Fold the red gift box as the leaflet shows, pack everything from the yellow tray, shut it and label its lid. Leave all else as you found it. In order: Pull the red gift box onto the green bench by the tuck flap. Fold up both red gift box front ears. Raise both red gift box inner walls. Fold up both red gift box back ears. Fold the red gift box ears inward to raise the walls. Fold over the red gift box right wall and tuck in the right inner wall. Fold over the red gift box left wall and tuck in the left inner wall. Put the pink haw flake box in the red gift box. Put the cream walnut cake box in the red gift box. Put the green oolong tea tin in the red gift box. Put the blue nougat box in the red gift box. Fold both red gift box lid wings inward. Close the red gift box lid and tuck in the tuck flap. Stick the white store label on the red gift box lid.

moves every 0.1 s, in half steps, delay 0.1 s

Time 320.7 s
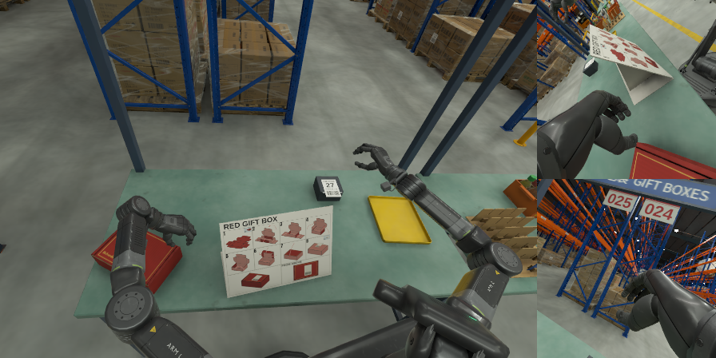C545 R598658447450560562483423561026t515527624i521567626m504567625r488568622l472570610e676659343 L438707375500600501404500473036t515479624i521428625m504428625r488427622l472425609e438655300

R502590496509504505500e493578489
R502590496508504503500
R504596496506504503500
R504598498507506505500
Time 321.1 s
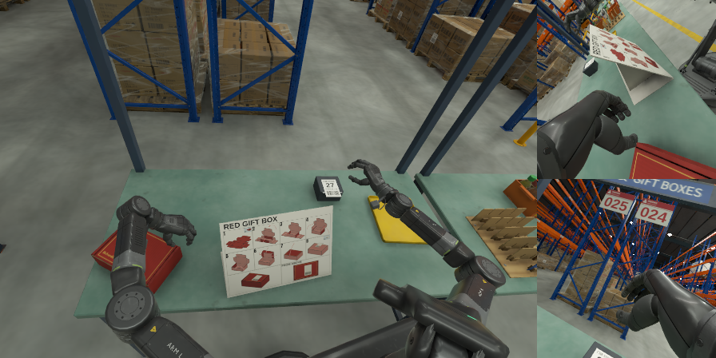C545 R599677447450555567487419557026t515527624i521567626m504567625r488568622l472570610e674675340 L438707375500600501404500473036t515479624i521428625m504428625r488427622l472425609e438655300

R506600497509506505500
R506602497509506505500
R506602497509506505500
R506594497508506503500
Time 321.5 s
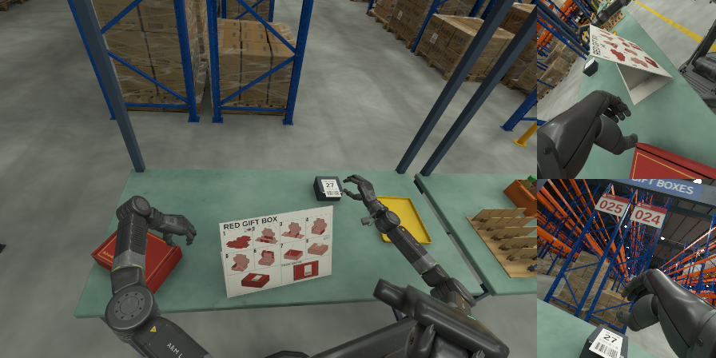C545 R600698447450549571492416553026t515527624i521567626m504567625r488568622l472570610e665700333 L438707375500600501404500473036t515479624i521428625m504428625r488427622l472425609e438655300

R504588498506506503500
R502560498504504504500
R500528498
R502504498
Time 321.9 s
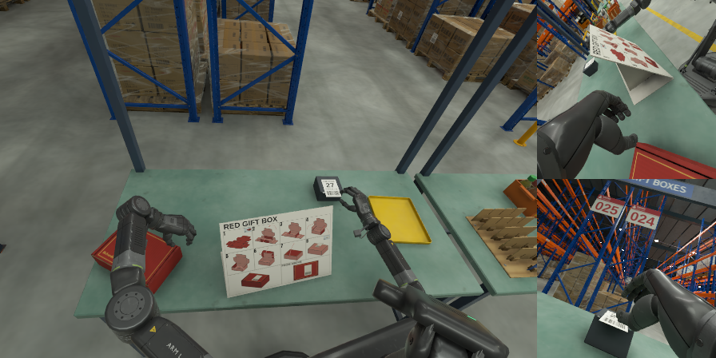C545 R600714447451545575496413550026t515527624i521567626m504567625r488568622l472570610e650718326 L438707375500600501404500473036t515479624i521428625m504428625r488427622l472425609e438655300

hold
hold
hold
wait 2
R500496500
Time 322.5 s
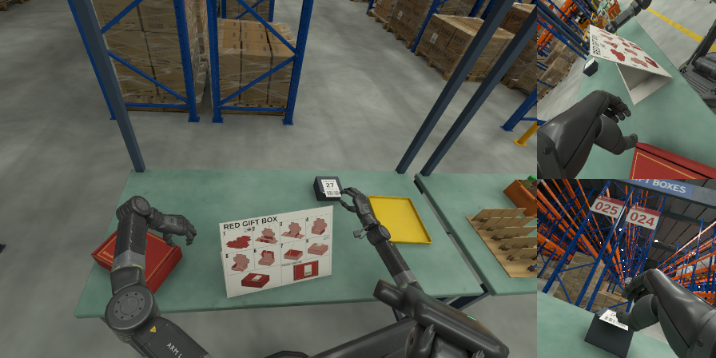C545 R601714447451545575496413550026t515527624i521567626m504567625r488568622l472570610e650719326 L438707375500600501404500473036t515479624i521428625m504428625r488427622l472425609e438655300

hold
hold
hold
R508538519
R512574543
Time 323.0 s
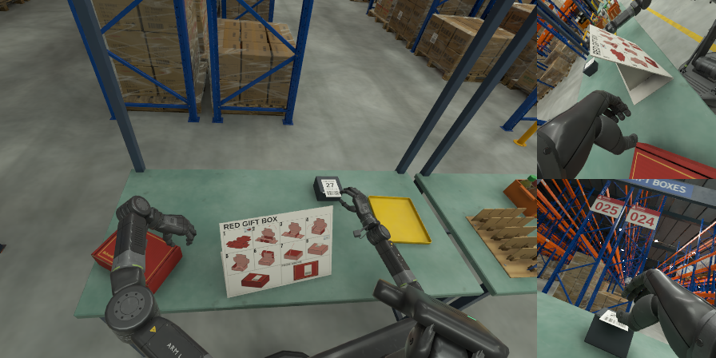C545 R600714447451545575496413550026t515527624i521567626m504567625r488568622l472570610e649718326 L438707375500600501404500473036t515479624i521428625m504428625r488427622l472425609e438655300

R500578556e416512544
R485548556
R478524544
R481508532
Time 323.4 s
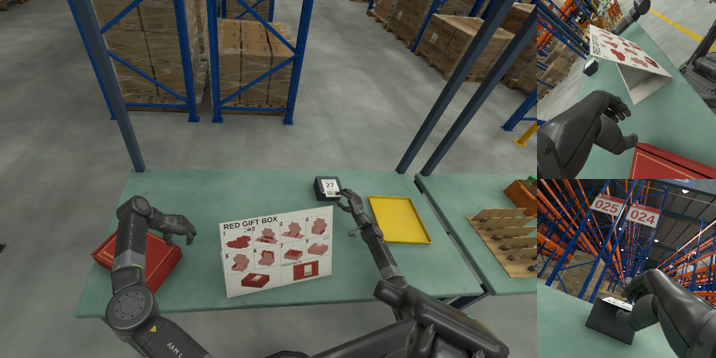C545 R600727457451545575496413550026t515527624i521567626m504567625r488568622l472570610e635720334 L438707375500600501404500473036t515479624i521428625m504428625r488427622l472425609e438655300

R488498517
hold
hold
R502498498t500503500i500496500m500497500r500497500l500497500
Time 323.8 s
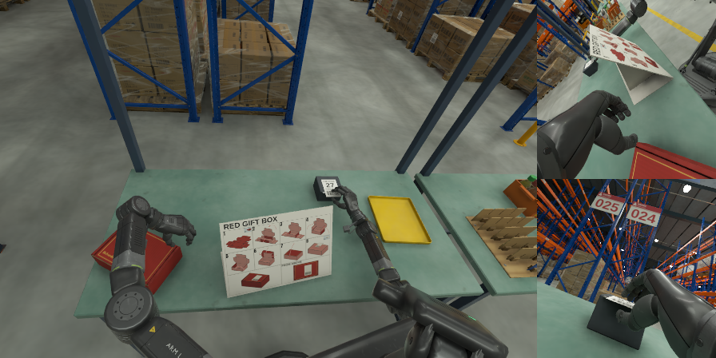C545 R597728462451545575496413550026t515527624i521567626m504567625r488568622l472570610e630718339 L438707375500600501404500473036t515479624i521428625m504428625r488427622l472425609e438655300

Rt500505500i500494500m500495500r500494500l500495500
Ri500494500l500495500
Rt500504500i500494500m500495500r500494500l500494500
Rt500504500i500494500m500495500r500494500l500494500
